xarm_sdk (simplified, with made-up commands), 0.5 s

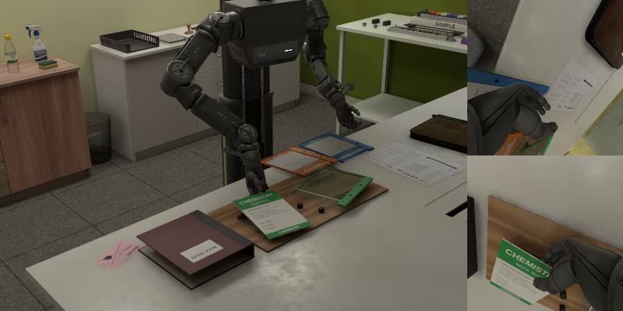R 564 -340 53, 97 -17 -18, -17 4 -98, 21, tips 13 23 105, 20 56 105, 5 56 106, -8 34 56, -18 33 51. L 329 237 108, 98 -12 13, -14 -10 98, 23, tips 13 -22 104, 18 -57 105, 4 -57 105, -11 -57 102, -23 -59 92. Base. Camera 1984 -1173 920, -81 43 -41, 48 88 -3
right.set_servo_cartesian([564.0, -339.9, 53.3, -100.3, 0.6, -100.1])
right.set_gripper_position(218)
right.move_thumb(12.9, 22.5, 104.7)
right.move_index(20.1, 55.6, 105.5)
right.move_middle(5.5, 56.0, 105.9)
right.move_ring(-8.1, 33.6, 56.0)
right.move_little(-18.2, 32.9, 50.6)
left.set_servo_cartesian([329.1, 236.7, 107.6, 82.4, -6.8, 84.2])
left.set_gripper_position(238)
left.move_thumb(13.0, -21.8, 104.4)
left.move_index(18.1, -57.0, 104.9)
left.move_middle(3.7, -56.8, 104.8)
left.move_ring(-11.0, -56.6, 101.7)
left.move_little(-22.8, -59.0, 91.7)
base.move(0.0, 0.0, 0.0)

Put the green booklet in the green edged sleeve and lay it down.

right.set_servo_cartesian([564.0, -339.9, 53.6, -99.9, 0.6, -100.1])
right.set_gripper_position(70)
right.move_thumb(12.9, 30.1, 104.8)
right.move_index(20.1, 48.2, 105.6)
right.move_middle(5.5, 47.3, 105.1)
right.move_little(-18.1, 32.9, 50.7)
left.set_servo_cartesian([329.1, 236.9, 107.5, 82.4, -6.8, 84.2])
left.move_thumb(13.0, -21.9, 104.4)
left.move_index(18.1, -56.8, 104.9)
left.move_middle(3.7, -57.7, 105.1)
left.move_ring(-11.0, -56.4, 101.7)
left.move_little(-22.9, -59.2, 91.8)
